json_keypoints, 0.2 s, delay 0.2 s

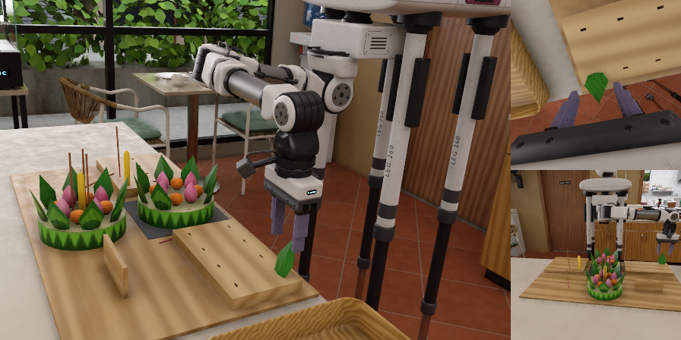R 624 393 109, -1 -1 -100, -4 -100 1, 58. Base. Camera 1108 1036 517, -50 -79 -34, -85 52 6
{"arm": {"points": [624.9, 394.0, 228.5, 625.2, 431.5, 108.1, 622.2, 353.9, 109.0]}, "base": [0.0, 0.0, 0.000]}

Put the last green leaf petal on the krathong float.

{"arm": {"points": [623.6, 393.3, 222.3, 624.2, 431.2, 102.1, 621.2, 353.7, 102.6]}, "base": [-0.2, -0.1, 0.000]}
